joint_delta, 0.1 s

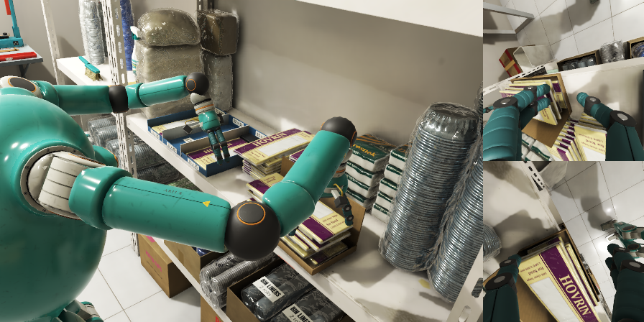R joints 69 77 -38 82 87 -102 -135, 510 -433 996, 1 1 -100, -91 43 -1, 126, tips 0 -75 146, 12 74 147, -12 74 146. L joints 80 35 -44 89 85 -82 -47, 509 -37 983, 3 -52 -85, 36 80 -48, 40, tips 0 29 145, 12 -28 147, -12 -28 146. Torso joints 463. Base. Camera -99 -860 1564, 56 67 -50, 78 -62 5

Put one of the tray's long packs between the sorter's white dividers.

Rt500500500i500500501m500500500 L426476547481487616565501t500500500i500500500m500500500 B500500500
